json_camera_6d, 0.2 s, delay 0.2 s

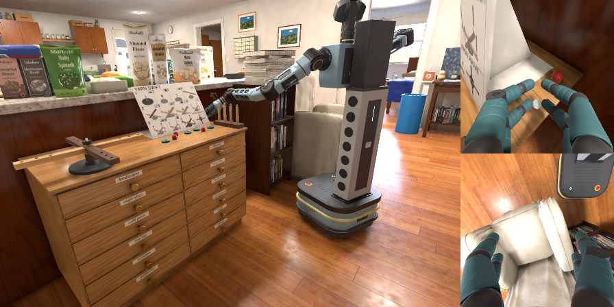R 927 -583 1854, 3 94 33, -89 18 -42, 112, tips 19 -66 131, 19 66 131, -19 66 131, -19 -66 131. L -167 -266 1656, -81 57 14, -8 -34 94, 8, tips 18 13 131, 19 -11 131, -19 -15 132, -19 15 132. Base. Camera 1036, -3 -94 -34
{"right": {"position": [0.927, -0.583, 1.854], "rotation": [0.452, 0.285, -0.845, -0.891, 0.179, -0.417], "gripper": 0.112, "thumb": [0.019, -0.066, 0.131], "index": [0.019, 0.066, 0.131], "middle": [-0.019, 0.066, 0.131], "ring": [-0.019, -0.066, 0.131]}, "left": {"position": [-0.167, -0.266, 1.656], "rotation": [-0.585, -0.746, -0.318, -0.080, -0.337, 0.938], "gripper": 0.008, "thumb": [0.018, 0.013, 0.131], "index": [0.019, -0.011, 0.131], "middle": [-0.019, -0.015, 0.132], "ring": [-0.019, 0.015, 0.132]}, "base": [0.000, 0.000, 0.000]}

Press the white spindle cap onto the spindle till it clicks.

{"right": {"position": [0.927, -0.583, 1.854], "rotation": [0.452, 0.285, -0.845, -0.891, 0.179, -0.417], "gripper": 0.112, "thumb": [0.019, -0.066, 0.131], "index": [0.019, 0.066, 0.131], "middle": [-0.019, 0.066, 0.131], "ring": [-0.019, -0.066, 0.131]}, "left": {"position": [-0.168, -0.308, 1.698], "rotation": [-0.576, -0.799, -0.174, 0.200, -0.344, 0.917], "gripper": 0.010, "thumb": [0.018, 0.013, 0.131], "index": [0.019, -0.013, 0.131], "middle": [-0.019, -0.012, 0.132], "ring": [-0.019, 0.011, 0.131]}, "base": [0.000, 0.000, 0.000]}
